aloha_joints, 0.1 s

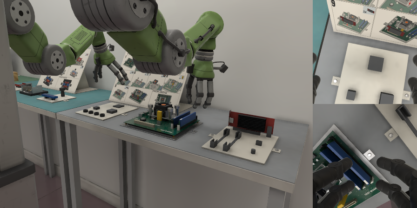R joints -4 -7 55 62 134 137 -96, 516 -140 990, 3 10 -99, -64 -76 -10, 32, tips 18 -24 147, 18 24 146, -18 23 146, -18 -23 146. L joints 17 -4 36 86 146 114 -134, 566 335 1020, 42 8 -90, 18 -98 0, 126, tips 19 74 146, 18 -74 146, -18 -74 146, -18 74 146. Torso joints 840. Base. Camera -232 -488 1192, 79 56 -25, 58 -82 1
[0.303, -0.066, 0.631, 1.499, 2.540, 1.987, -2.334, 1.00, 0.019, 0.074, 0.146, 0.018, -0.074, 0.146, -0.018, -0.074, 0.146, -0.018, 0.074, 0.146, -0.074, -0.125, 0.952, 1.090, 2.342, 2.394, -1.667, 0.26, 0.018, -0.024, 0.147, 0.018, 0.024, 0.146, -0.018, 0.023, 0.146, -0.018, -0.023, 0.146, 0.840, 0.000, 0.000, 0.000]

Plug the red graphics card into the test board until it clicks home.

[0.302, -0.067, 0.632, 1.500, 2.538, 1.988, -2.334, 1.00, 0.019, 0.074, 0.147, 0.018, -0.074, 0.146, -0.018, -0.074, 0.146, -0.018, 0.074, 0.146, 0.081, 0.024, 0.854, 1.013, 2.394, 2.392, -1.496, 0.26, 0.018, -0.024, 0.147, 0.018, 0.024, 0.147, -0.018, 0.023, 0.146, -0.018, -0.023, 0.146, 0.840, 0.000, 0.000, 0.000]
